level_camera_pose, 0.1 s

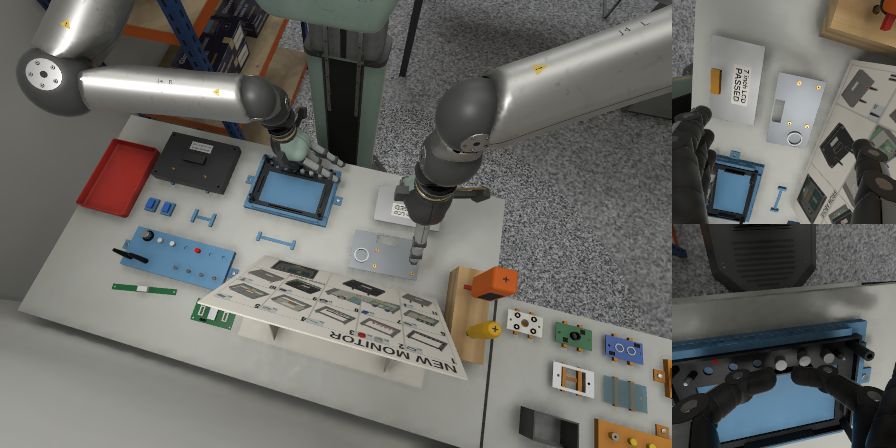R -101 753 433, 15 99 -3, 95 -16 -26, 12, tips 0 -16 129, 23 102 130, 0 14 131, -23 102 130. L 141 603 230, 1 100 1, -7 1 -100, 126, tips 0 76 145, 23 -74 147, 0 -74 147, -23 -74 147. Base. Camera 789, -2 94 35, 100 2 0
R475688358515599497595484474012t500500500i500500500m500500500r500500500 L535651307501600501493501400126t500500500i500500500m500500500r500500500 B500500500

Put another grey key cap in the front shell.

R475688358515599497595485474012
